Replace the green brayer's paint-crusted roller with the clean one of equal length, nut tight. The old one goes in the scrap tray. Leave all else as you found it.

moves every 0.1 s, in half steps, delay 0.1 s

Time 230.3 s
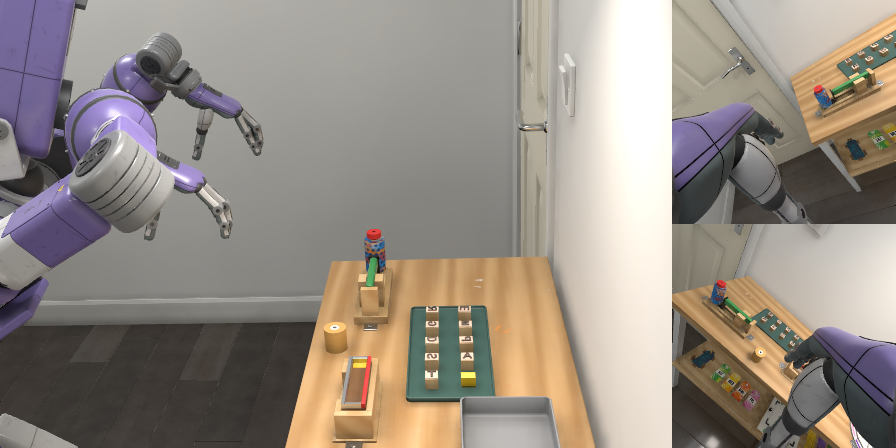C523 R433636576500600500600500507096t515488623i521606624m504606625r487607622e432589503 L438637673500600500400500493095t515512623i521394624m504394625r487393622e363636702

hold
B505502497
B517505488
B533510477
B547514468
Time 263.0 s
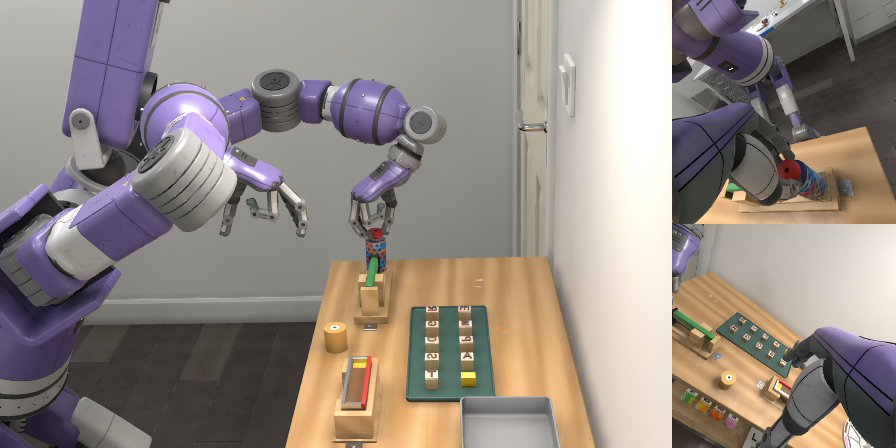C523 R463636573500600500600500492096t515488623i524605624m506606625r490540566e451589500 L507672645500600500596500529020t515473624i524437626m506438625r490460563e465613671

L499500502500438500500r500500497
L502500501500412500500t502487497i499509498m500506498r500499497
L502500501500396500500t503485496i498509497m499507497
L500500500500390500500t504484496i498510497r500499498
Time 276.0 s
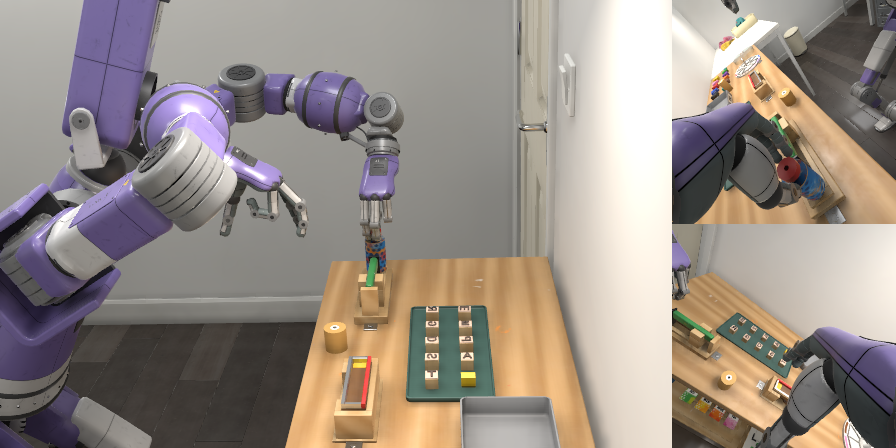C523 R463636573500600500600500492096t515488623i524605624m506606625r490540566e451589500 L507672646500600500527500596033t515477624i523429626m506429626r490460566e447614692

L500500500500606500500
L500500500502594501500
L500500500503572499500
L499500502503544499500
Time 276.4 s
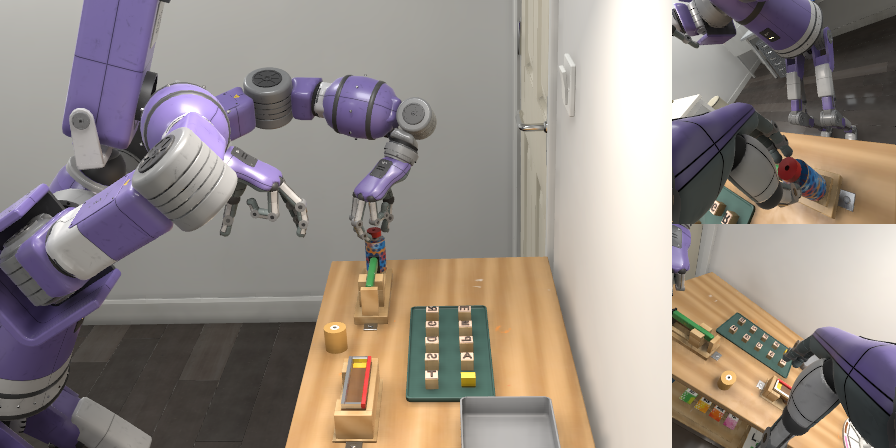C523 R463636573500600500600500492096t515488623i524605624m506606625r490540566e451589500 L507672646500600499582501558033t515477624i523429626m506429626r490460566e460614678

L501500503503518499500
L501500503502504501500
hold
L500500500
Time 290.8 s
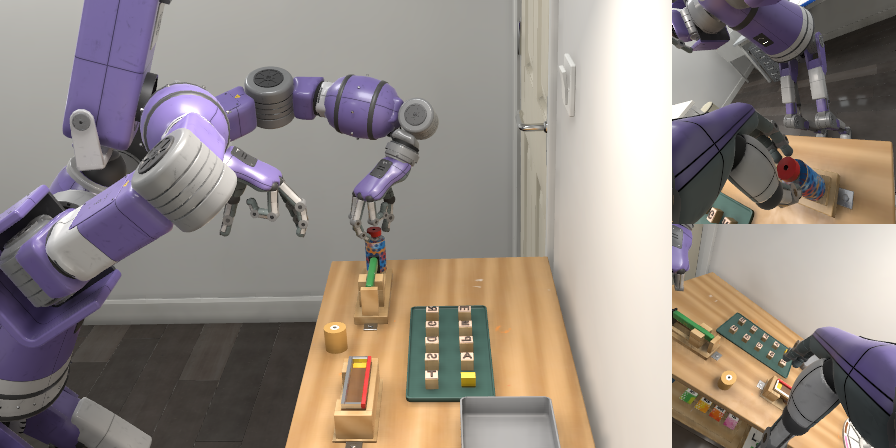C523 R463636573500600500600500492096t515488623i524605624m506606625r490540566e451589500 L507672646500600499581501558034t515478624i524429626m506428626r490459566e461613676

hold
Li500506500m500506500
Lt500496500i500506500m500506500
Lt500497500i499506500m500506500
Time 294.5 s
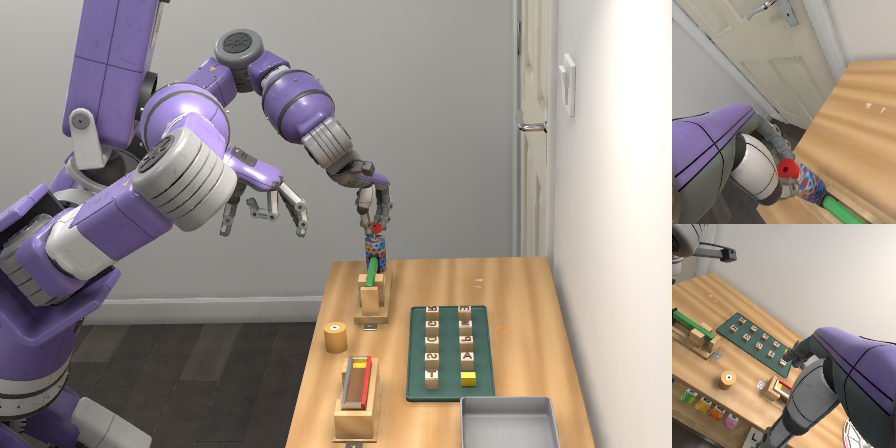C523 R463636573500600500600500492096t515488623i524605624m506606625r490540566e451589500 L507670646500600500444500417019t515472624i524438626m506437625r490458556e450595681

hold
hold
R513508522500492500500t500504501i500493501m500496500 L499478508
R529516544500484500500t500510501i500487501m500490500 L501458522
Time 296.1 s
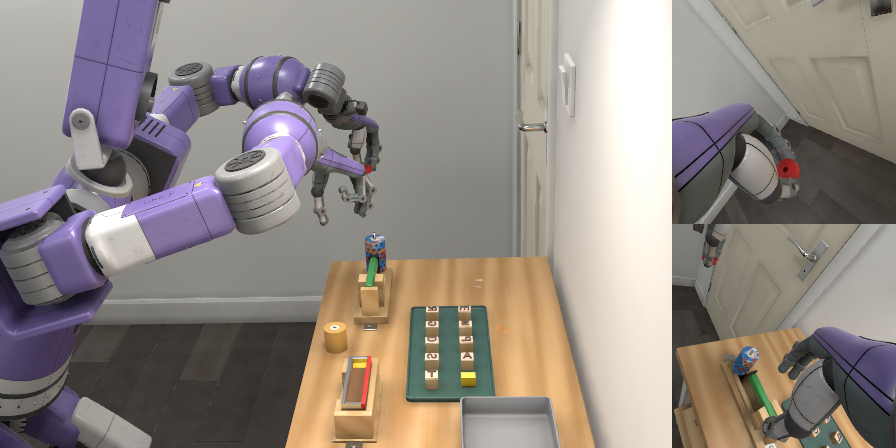C523 R494654625499600499586501551059t515511624i524584625m506584625r490540566e467607535 L505658699500600500446500416019t515472624i524438626m506437625r490458556e421613704

R552530585503472499500 L499496551
R545530574503476499500 L499498538
R536536558501482498500 L501498522
R527542542501488498500
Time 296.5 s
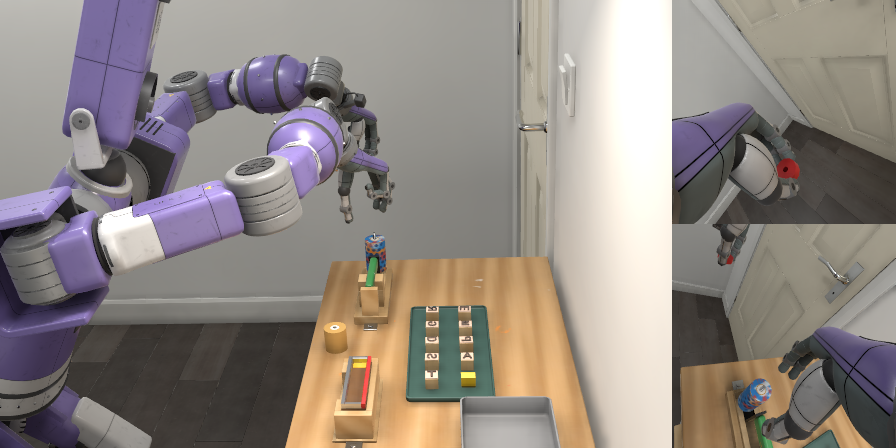C523 R504660641499600500575501566060t515510624i524584625m506584625r490540566e468615550 L504658708500600500446500416019t515472624i524438626m506437625r490458556e418618706

R515540523503494499500
R507536511
R503522503
hold
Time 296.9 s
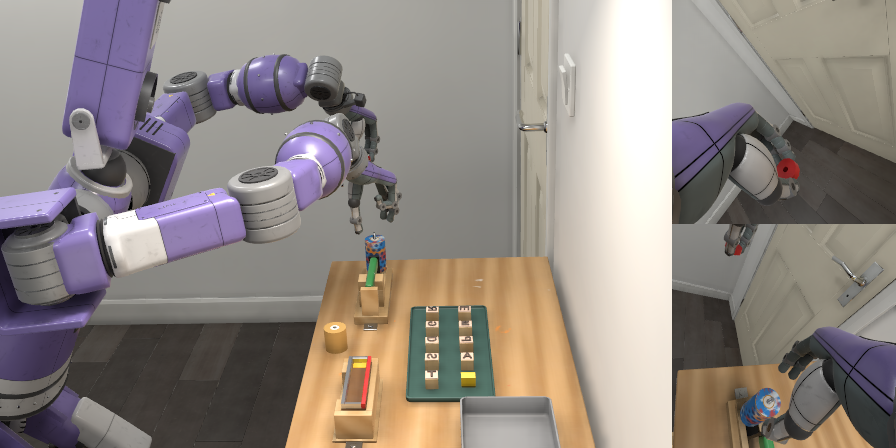C523 R506668646500600500572500569060t515510624i524584625m506584625r490540566e467620556 L505657709500600500446500416019t515472624i524438626m506437625r490458556e418618706

hold
hold
R500516500t500505500i500495500m500495500
R500532500
R500540500t500502500i500499500m500499500
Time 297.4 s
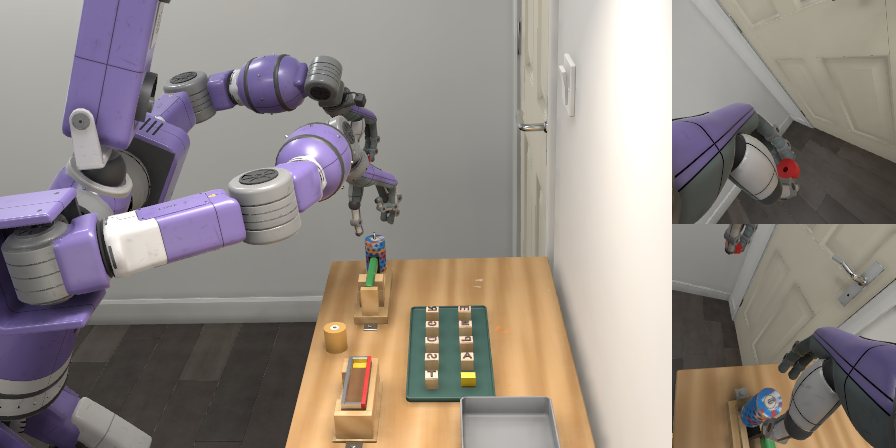C523 R507669646500600500572500569059t515510624i524584625m506584625r490540566e467621556 L504657709500600500446500416019t515472624i524438626m506437625r490458556e418618706

R502534501t500514499i500495500m500495499r500500499
R502528501t500501500i500499500m500499500r500501500
R499522502t500511499i500493499m500493499r500500499
Rt500494501i500501500m500501501r500500501
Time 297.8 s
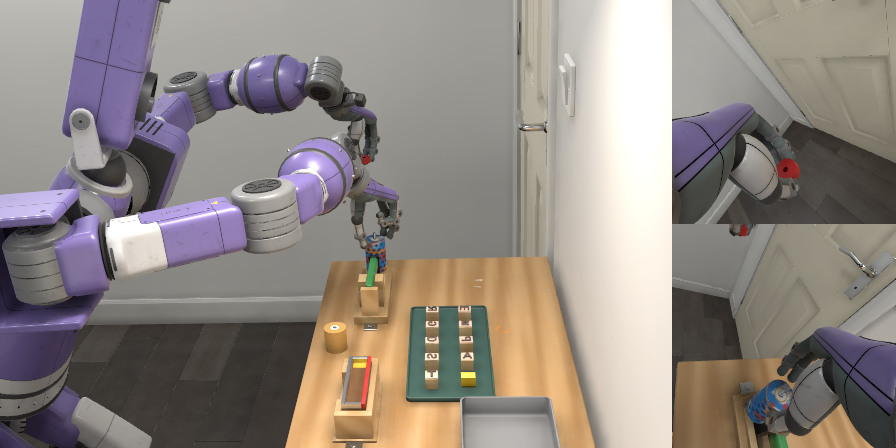C523 R507677646500600500572500569043t515520624i524578626m506578625r490540565e467625557 L504657709500600500446500416019t515472624i524438626m506437625r490458556e418618706

hold
R500500500
Rt500497500m500501500
Rt500504500i500497500m500496500
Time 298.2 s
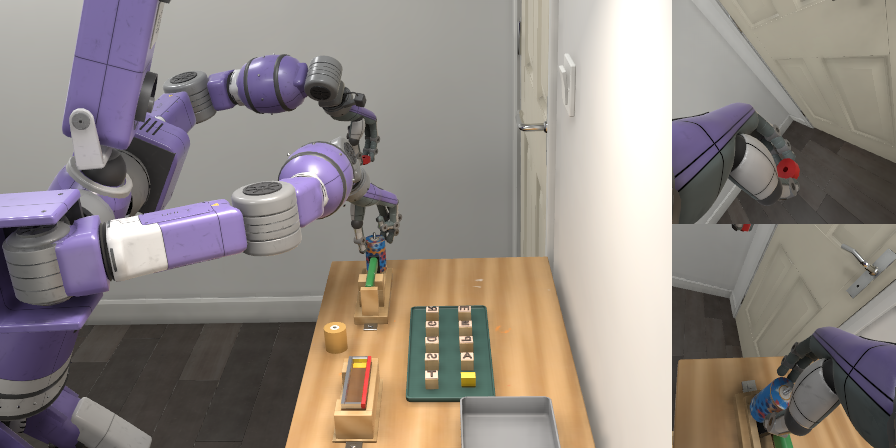C523 R507678646500600500572500569050t515515625i524579626m506579626r490540566e467626557 L504657709500600500446500416019t515472624i524438626m506437625r490458556e418618706

Rt500506500i500495500m500494500
Ri500495500
Rt500505500i500495500m500494500
Rt500505500i500495500m500494500 Li498509496m500508497r500499500
Rt500505500i500495500m500494500
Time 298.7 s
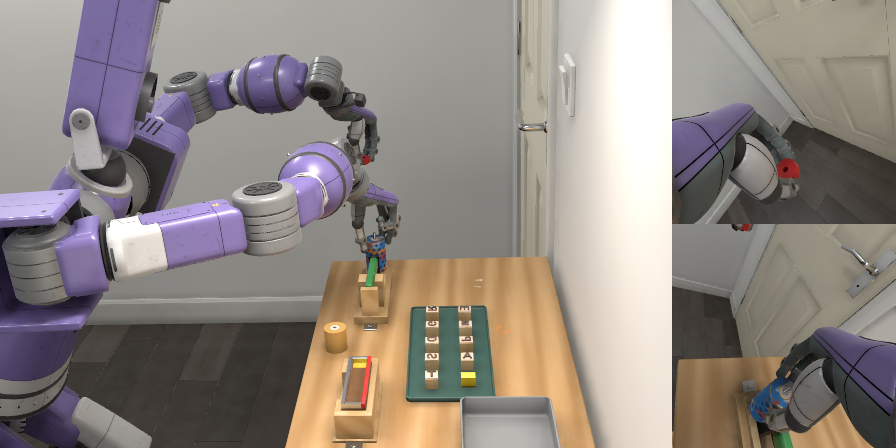C523 R507678646500600500572500569038t515520625i524574626m506573626r490540566e467626557 L504657709500600500446500416019t515472624i524438626m506437625r490458556e418618706

Rt500501500i500494500m500499500
Ri500494500
Rt500504499i500499500m500497499
Rt500510498i500498499m500495498r500500499
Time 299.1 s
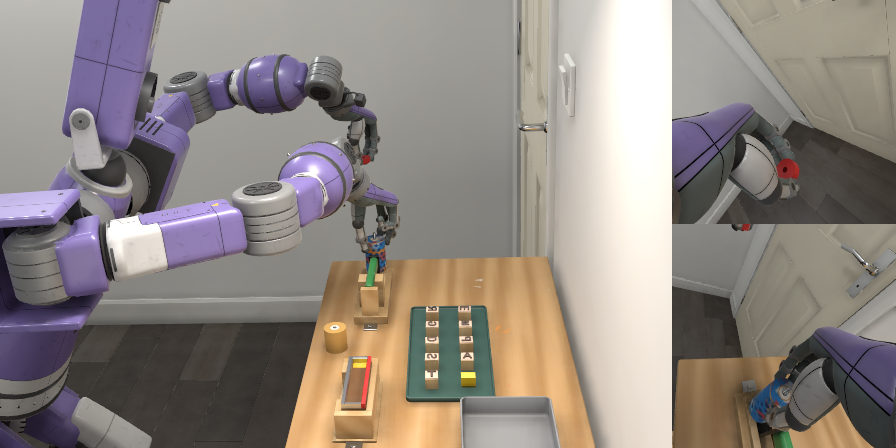C523 R507678646500600500572500569033t515521625i524568626m506570626r490540566e467626557 L504657709500600500446500416019t515472624i523438625m506437626r490457556e418618706

Rt501515497i499497499m500493498r500500497
Ri499495499
R500498500i499495499r500500497
R500488500m500493498r500500497
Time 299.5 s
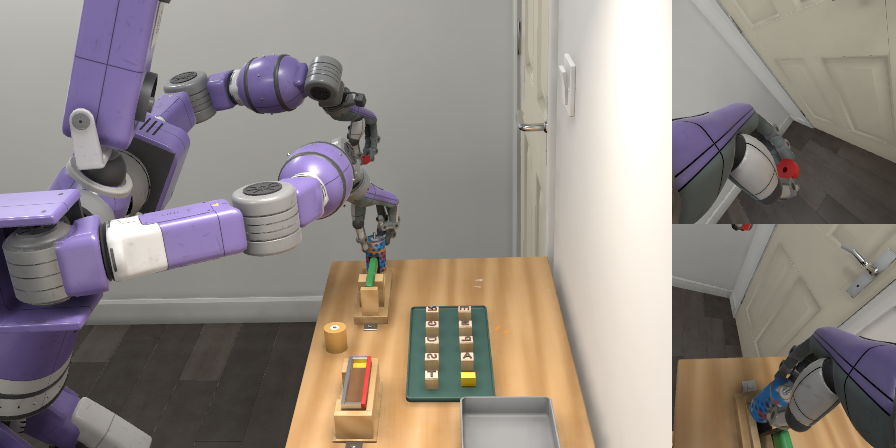C523 R507678646500600500572500569031t515523625i524569626m506569626r490540564e467626557 L504657709500600500446500416019t515472624i523438625m506437626r490457556e418618706

R500472500i499494498
R500452500r500500497
R500436500t501513497r500500497
R500430500t501515496m500492497
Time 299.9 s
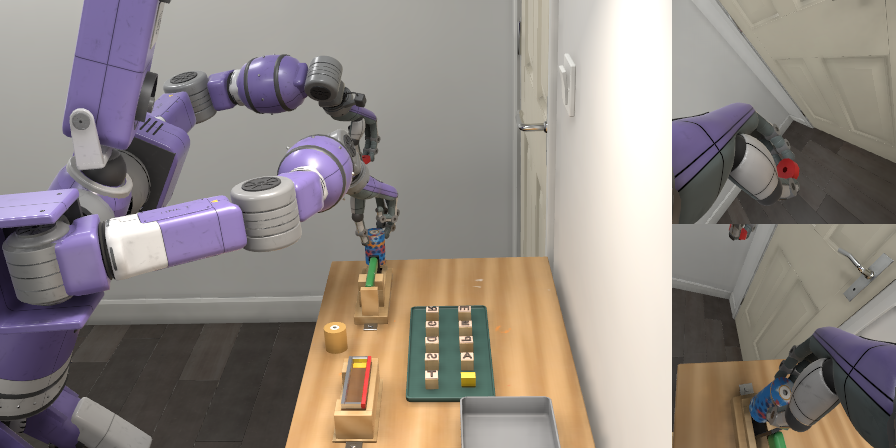C523 R507673646500600500572500569031t515523625i524568625m506569626r490540561e467623557 L505658709500600500446500416019t515472624i523438625m506437626r490457556e418618706

R500430500t501517496i499493499m500491497r500501497
R500436500t501516496
R500448500
R500468500r500501499
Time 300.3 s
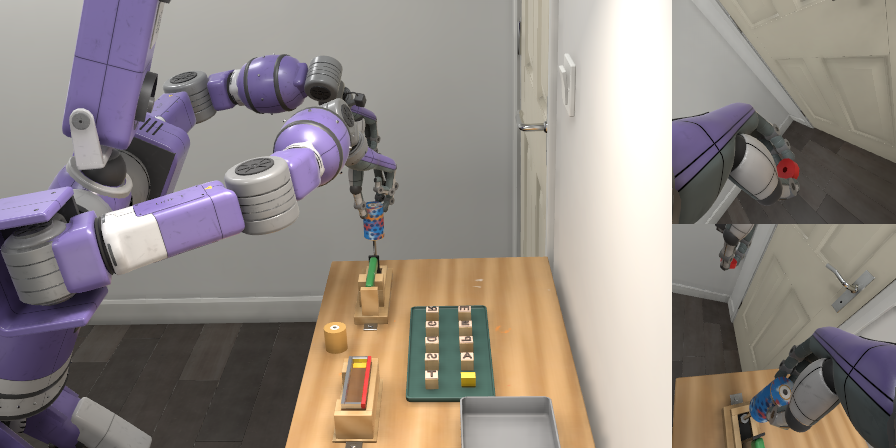C523 R507659646500600500572500569031t515523624i524568626m506569626r490541557e466616557 L504657709500600500446500416019t515472624i523438625m506437626r490457556e418618706

hold
hold
hold
R506500477500504500500
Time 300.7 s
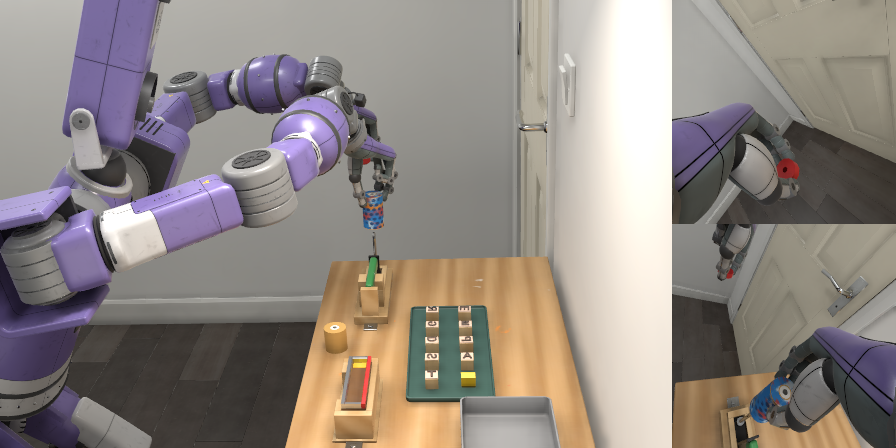C523 R507655646500600500572500569031t515523624i524568626m506569626r490542556e466614557 L505657709500600500446500416019t515472624i523438625m506437626r490457556e418618706

R516500450500510500500
R524500422500516500500
R529502408500518500500
R530502400500520500500
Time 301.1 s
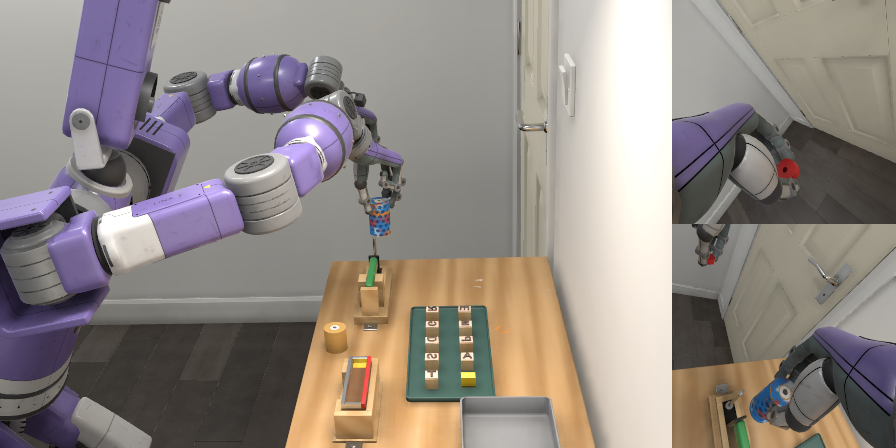C523 R510656635500600500577500563031t515523624i524568626m506569626r490542556e467614550 L505658709500600500446500416019t515472624i523438625m506437626r490457556e418618706

R532502395499520502500
R533502393497520501500
R533502393498522499500
R532502395500522500500
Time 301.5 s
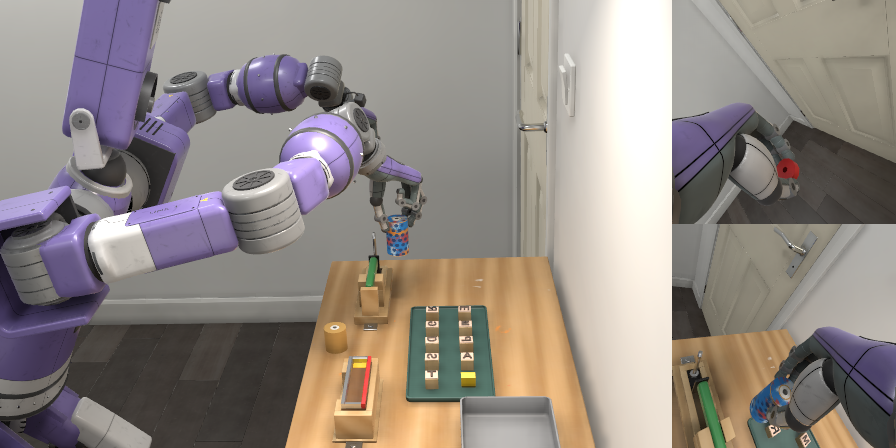C523 R517656614500600500586500552031t515523624i524568626m506569626r490542556e469613532 L505657709500600500446500416019t515472624i523438625m506437626r490457556e418618706

R533500393500522500500 Li499508498
R533502391499522502500
R533502393499520502500
R532502395499520502500
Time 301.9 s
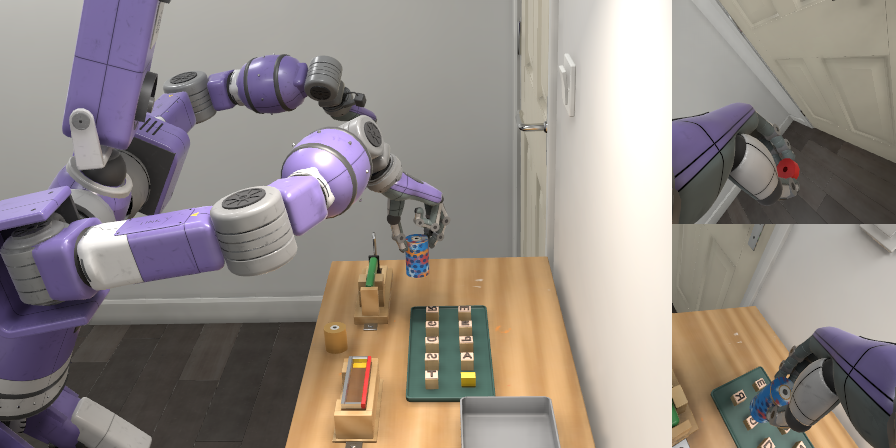C523 R524657592500600500593500538031t515523624i524568626m506569626r490542556e467614517 L505657709500600500446500416019t515471624i524437625m506437626r490457556e418618706

R533500393498522499500e480496444
R532502395498522499500e476494444
R533500393500522500500
R533502393500522500500
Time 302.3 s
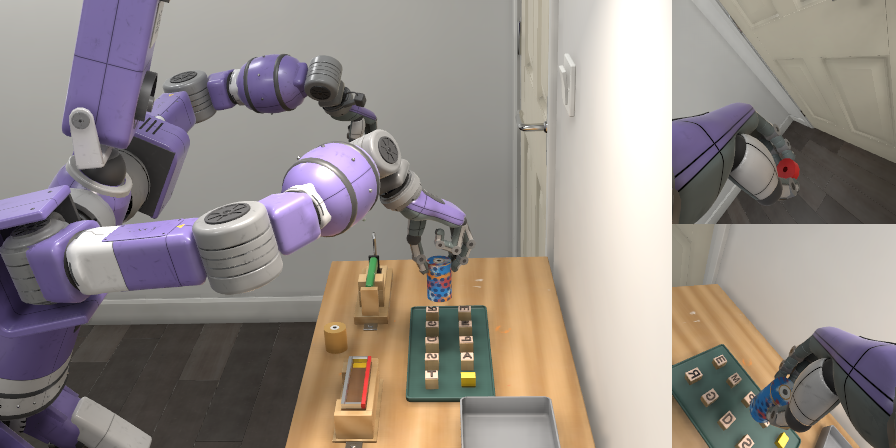C523 R531657570500600500597500523031t515523624i524568626m506569626r490542556e463613505 L504657709500600500446500416019t515471624i524437625m506437626r490457556e418618706

R533502393500522500500
R533502393498520499500
R533502391500522500500
R533502393500522500500
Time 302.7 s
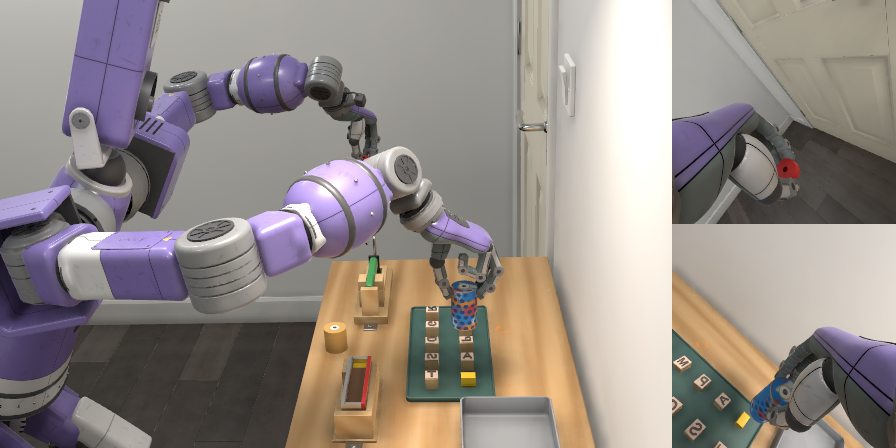C523 R538657548500600500600500509030t515523624i524568626m506569626r490542556e459615496 L504657709500600500446500416019t515471624i524437625m506437626r490457556e418618706

R532502395500522500500
R531504396498520499500
R531512398498520499500
R526526416498516499500
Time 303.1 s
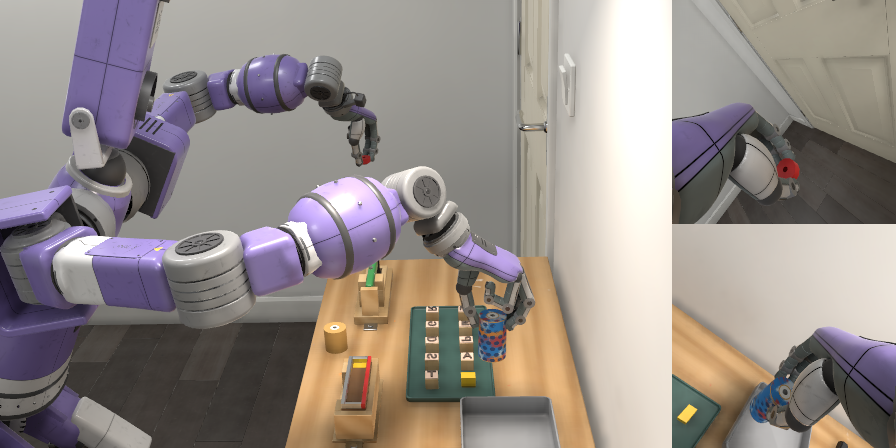C523 R545658527500600500600500493030t515523624i524568626m506569626r490542556e456617490 L504657709500600500446500416019t515471624i524437625m506437626r490457556e418618706

R521542431500512500500
R515552454
R508554473
R502548488
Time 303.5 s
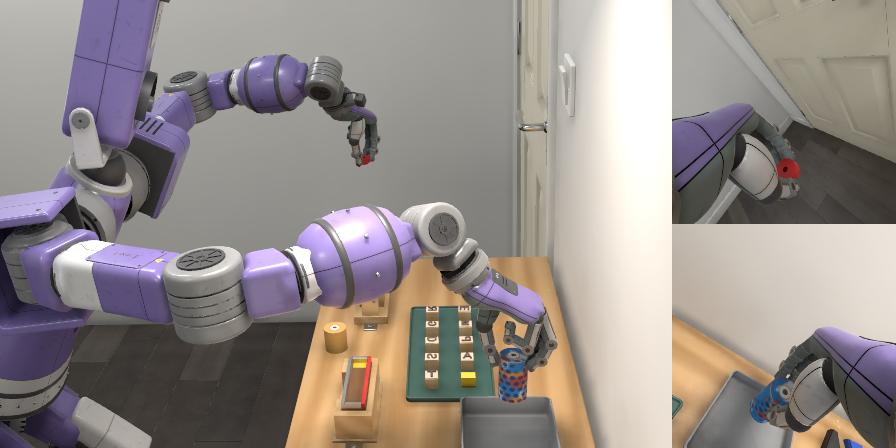C523 R549667514500600500599501487030t515523624i524568626m506569626r490542556e455621489 L505657709500600500446500416019t515471624i524437625m506437626r490457556e418618706

R501536496
R500520500
hold
hold
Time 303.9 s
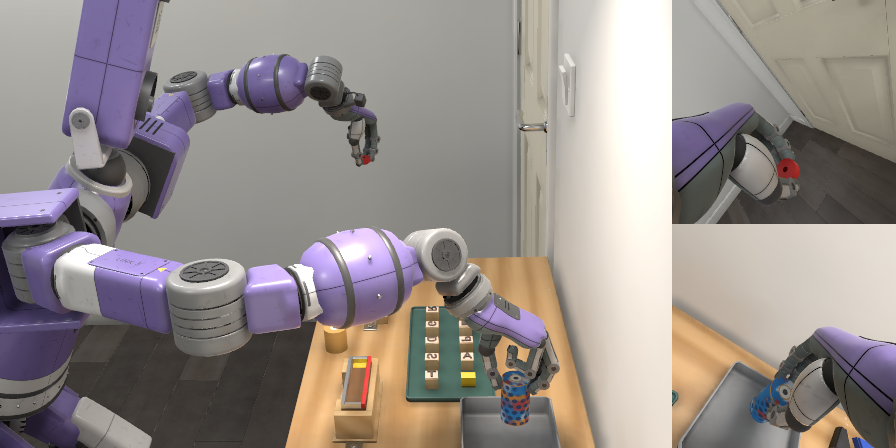C523 R549674513500600500599500486030t515523624i524568626m506569626r490542556e455624488 L505657709500600500446500416019t515471624i524437625m506437626r490457556e418618706

hold
R500518500
R500538500
R500546500
R500538500
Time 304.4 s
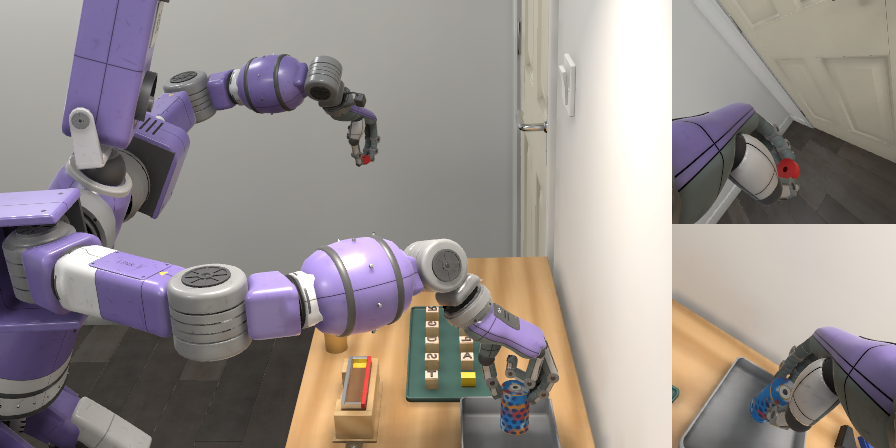C523 R549678513500600500599500487030t515523624i524568626m506569626r490542556e455626488 L505657709500600500446500416019t515471624i524437625m506437626r490457556e418618706

R500530500
R500522500
R500512500
R500504500
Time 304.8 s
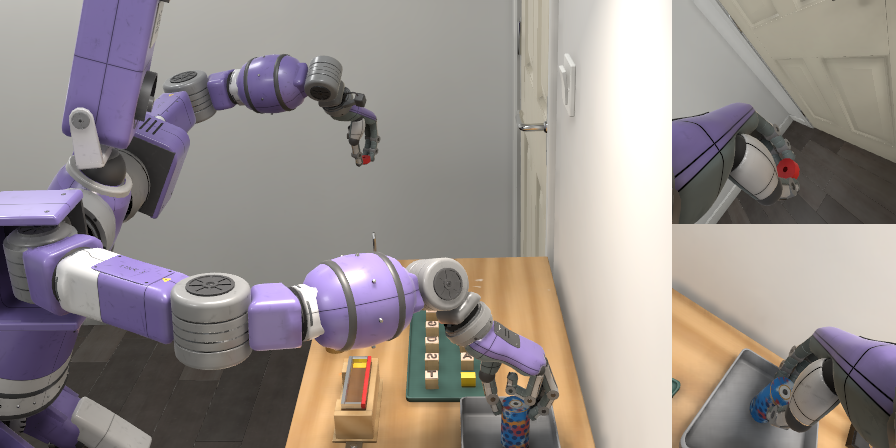C523 R549684513500600500599500486030t515523624i524568626m506569626r490542556e455629488 L505657709500600500446500416019t515471624i524437625m506437626r490457556e418618706

hold
hold
Rt500508499i500496499m500495499
Rt500501500i500499500m500499500
Rt500499500i500501500m500501500
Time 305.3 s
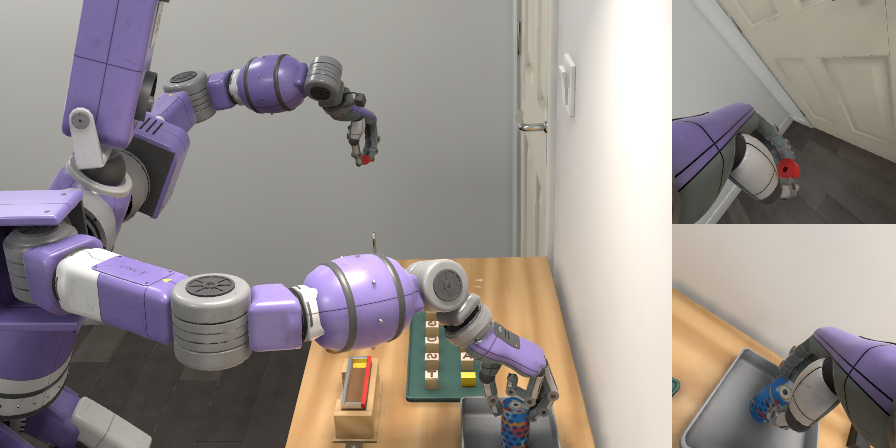C523 R549684513500600500599500486031t515523625i524568626m506569626r490542556e455629488 L504657709500600500446500416019t515471624i524437625m506437626r490457556e418618706

Rt500499500i500502500m500502500
Rt500499500i500503500m500503500
Rt500498500i500503500m500503500 Lt501483495
Rt500492500i500509500m500508500r500499504
Rt500488500i500513500m500512500r500499505
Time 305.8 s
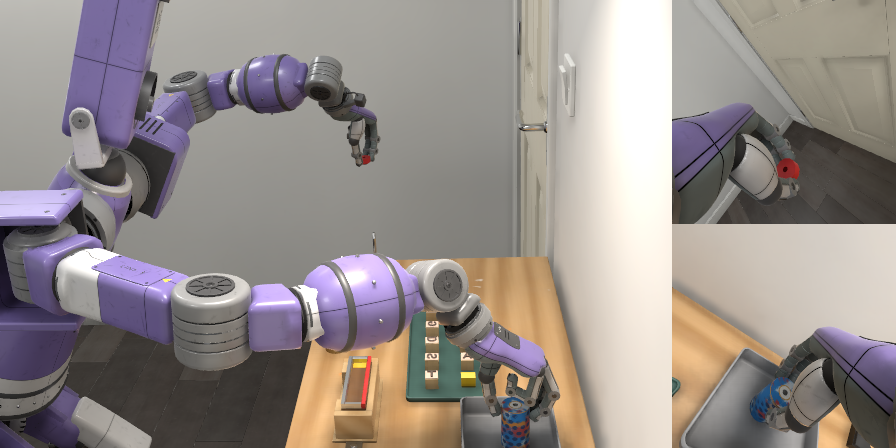C523 R549684513500600500599500486037t515520625i524571626m506572626r490542556e455629488 L504657709500600500446500416019t515471624i524437625m506437626r490457556e418618706

Rm500511499r500498506
Rt500495499m500506499r500499506
hold
Rr500500503
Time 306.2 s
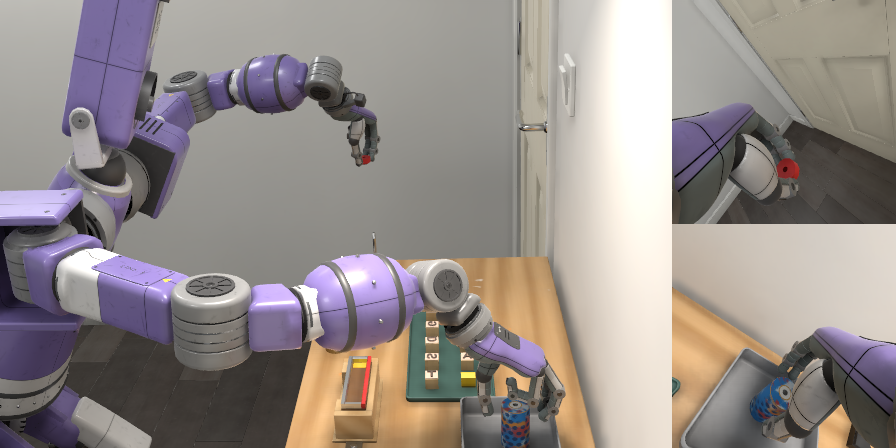C523 R549684513500600500599500486060t515509625i524584626m506584625r490540563e455629488 L504657709500600500446500416019t515471624i524437625m506437626r490457556e418618706

hold
hold
R500486500
R500462500
R492440486500502500500
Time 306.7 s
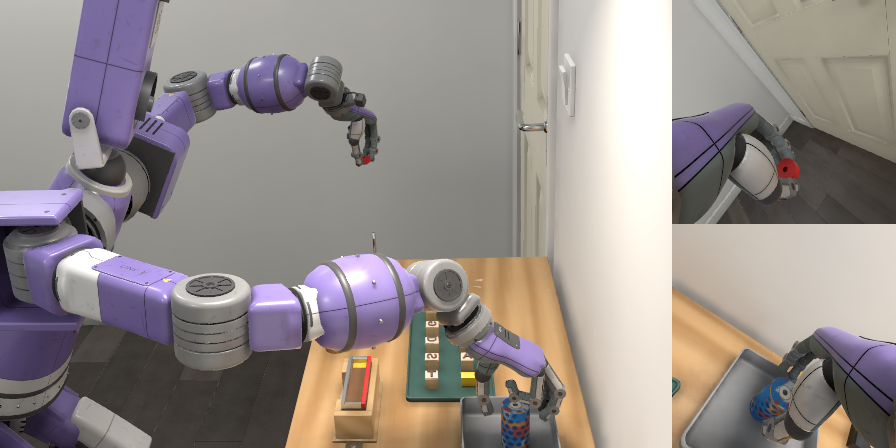C523 R549684513500600500599500486060t515510624i524584626m506584625r490540566e455629488 L505657709500600500446500416019t515471624i524437625m506437626r490457556e418618706

R479434465500506500500
R467446439500512500500e466468460
R455470418500518500500
R449494411500520500500
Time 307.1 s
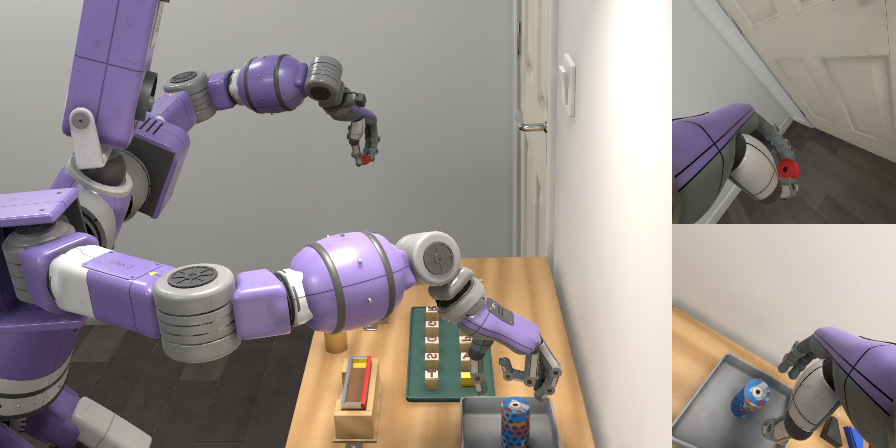C523 R546672507500600500598500482060t515510624i524584626m506584625r490540566e451623483 L505658709500600500446500416019t515471624i524437625m506437626r490457556e418618706

R452502415500520500500
R458506427500516500500
R466514441499512502500
R475526457499508502500
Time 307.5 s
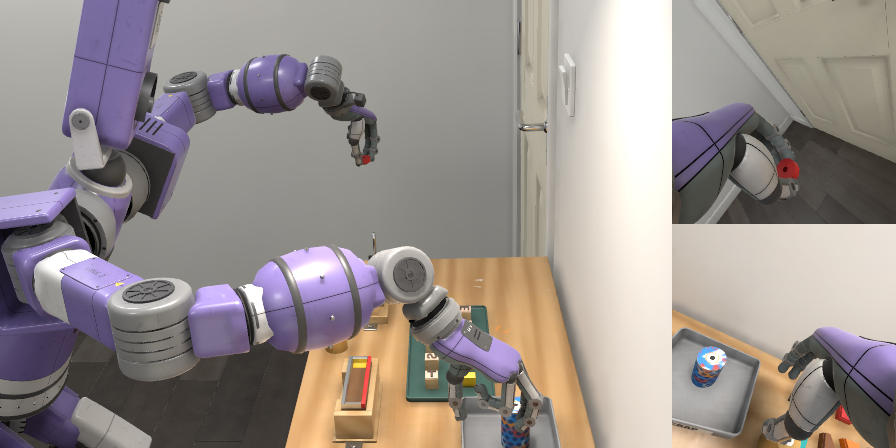C523 R537671490501600500595499469060t515510624i524584626m506584625r490540566e441623473 L504657709500600500446500416019t515471624i524437625m506437626r490457556e418618706

R487532476
R495528490500502500500
R499514496
hold
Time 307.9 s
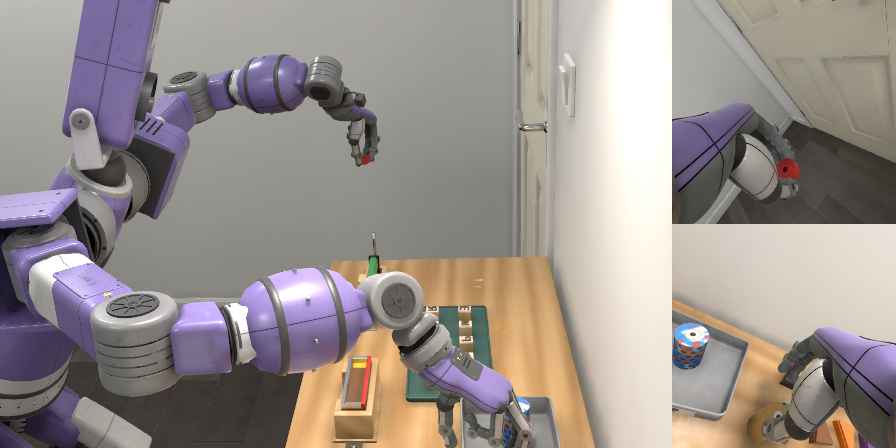C523 R533676483500600500594500466060t515510624i524584626m506584625r490540566e437625471 L504657709500600500446500416019t515471624i524437625m506437626r490457556e418618706

hold
hold
R484506492t500505500i500496499m500495500
R471514485
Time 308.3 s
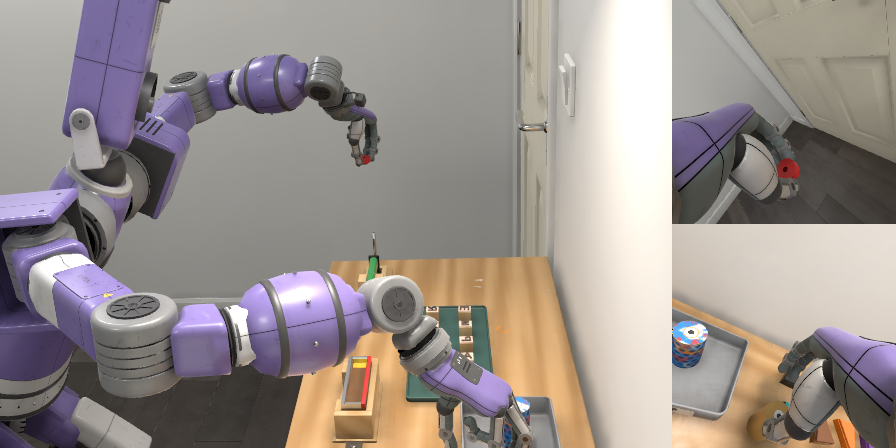C523 R533677483500600500594500466060t515510624i524584626m506584625r490540566e437625471 L505657709500600500446500416019t515471624i524438625m506437626r490457556e418618706

R473526486t500501500i499500500m500499500
R488534493t500505500i500498500m500499500
R496534499t500501500m500499500
R500528500t500505500i500496500m500497500
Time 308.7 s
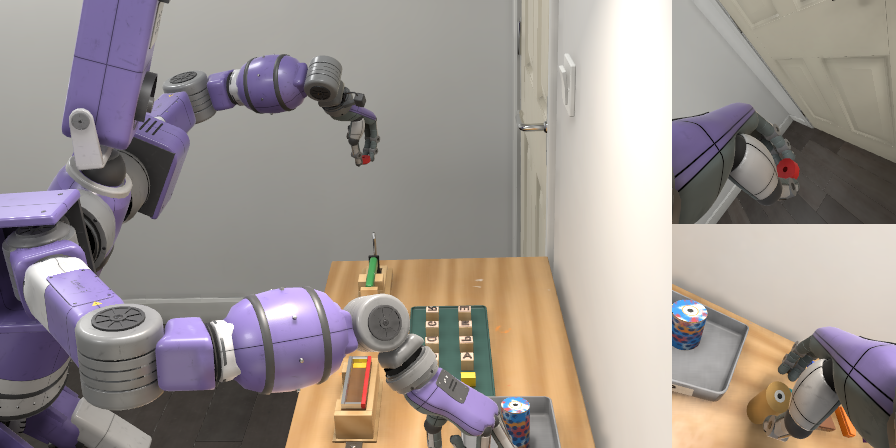C523 R529683481500600500594500466052t515514624i524581625m506581625r490540566e433627468 L504657709500600500446500416019t515471624i524438625m506437626r490457556e418618706

R500514500t500499500i500499500m500499500
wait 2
R500500500
Rt500502500i500497500m500497500
Rt500505500i500495500m500495500
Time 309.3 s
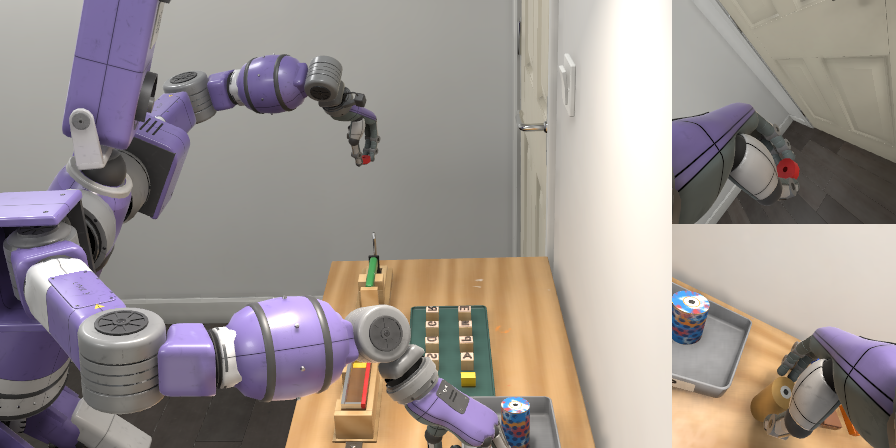C523 R529685481500600500594500465050t515515624i524579625m506579625r490540566e433628468 L504657709500600500446500416019t515471624i524438625m506437626r490457556e418618706

hold
Rt500504500i500496500m500495500
Rt500503500i500496500m500495500
Rt500503500i500496500m500495500
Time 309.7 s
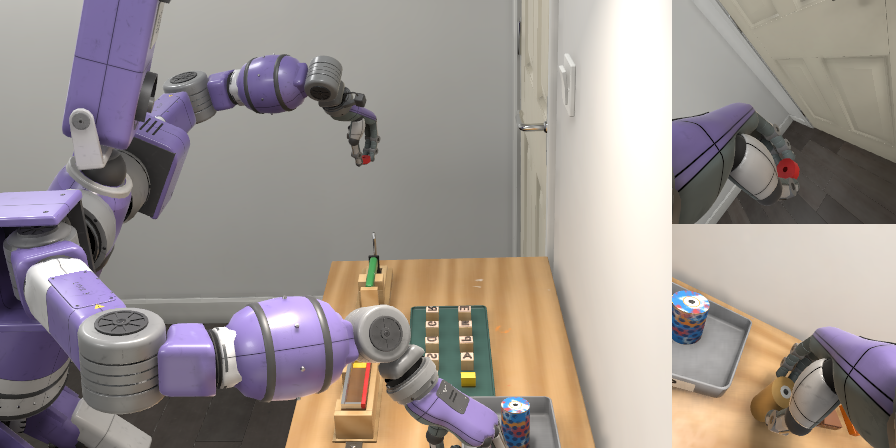C523 R529685481500600500594500465039t515520624i524574625m506573625r490540566e433628468 L504657709500600500446500416019t515471624i524438625m506437626r490457556e418618706

Rt500503500i500496500m500495500
Rt500503500i500496500m500495500
Rt500499500i500496500m501500500
Ri500496500
